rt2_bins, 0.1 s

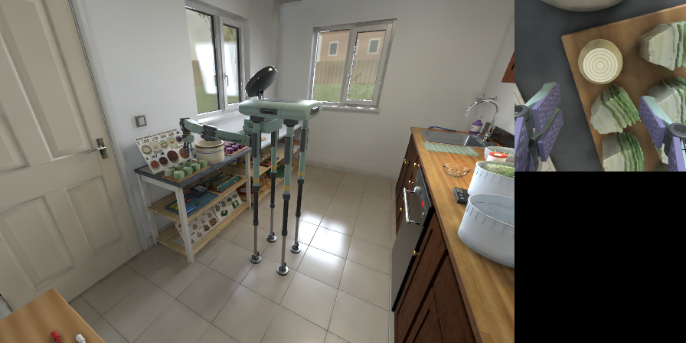R 689 208 903, 0 0 -100, -98 21 0, 74. Base. Camera -628 1330 1467, 47 -78 -41, -86 -52 -1

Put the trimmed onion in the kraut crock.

0 128 126 125 128 128 128 98 128 128 128
